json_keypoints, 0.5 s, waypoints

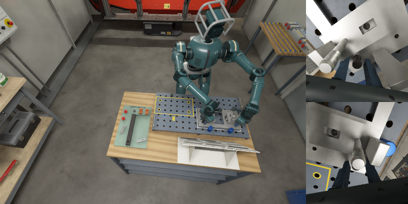R 591 -61 904, 0 0 -100, 92 40 0, 33. L 618 188 904, 0 1 -100, -62 78 1, 33. Base. Camera 1113 -424 1915, -57 -2 -82, 0 100 -3
{"right": {"points": [590.8, -60.8, 1024.1, 566.7, -71.4, 904.1, 614.9, -50.5, 904.2]}, "left": {"points": [618.4, 187.2, 1023.7, 601.9, 208.4, 903.8, 634.6, 167.3, 903.5]}, "base": [0.0, 0.0, 0.000]}

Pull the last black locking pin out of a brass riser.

{"right": {"points": [590.8, -60.8, 1025.3, 581.6, -64.9, 905.3, 600.0, -56.9, 905.3]}, "left": {"points": [618.4, 187.0, 1025.5, 612.0, 195.4, 905.6, 624.5, 179.8, 905.5]}}
